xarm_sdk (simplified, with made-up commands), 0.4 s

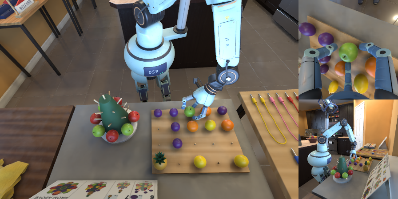R 385 90 810, -4 -39 -92, 41 83 -38, 63, tips 0 -39 147, 35 19 146, -35 20 146. Base. Camera 721 -166 1426, -60 10 -80, 25 97 -7
arm.set_servo_cartesian([385.0, 89.6, 809.8, -157.7, 7.3, 156.4])
arm.set_gripper_position(379)
arm.move_thumb(0.0, -39.5, 146.6)
arm.move_index(34.6, 19.4, 146.2)
arm.move_middle(-34.8, 19.7, 146.0)
base.move(0.0, 0.0, 0.0)

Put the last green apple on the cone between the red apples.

arm.set_servo_cartesian([385.5, 89.2, 808.2, -157.8, 7.4, 156.4])
arm.set_gripper_position(293)
arm.move_thumb(0.0, -34.5, 146.6)
arm.move_index(25.6, 15.4, 146.2)
arm.move_middle(-25.8, 14.7, 146.0)
base.move(0.0, 0.1, 0.0)
